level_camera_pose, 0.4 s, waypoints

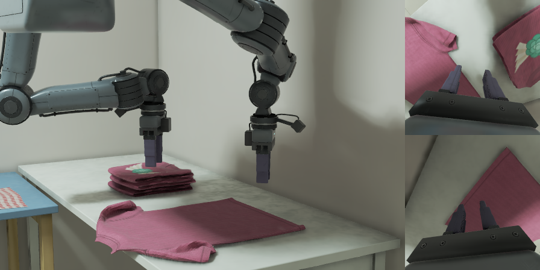R 151 337 1548, 0 100 0, -19 0 -98, 34. L -131 316 1660, 0 100 0, 19 0 98, 50. Base. Camera 437, 0 15 99, 100 0 0
R538584637500600500481500402034 L467579665500600500519500598050 B500500500

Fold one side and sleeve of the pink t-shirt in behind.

R538584637500600501481501402034 B502491518
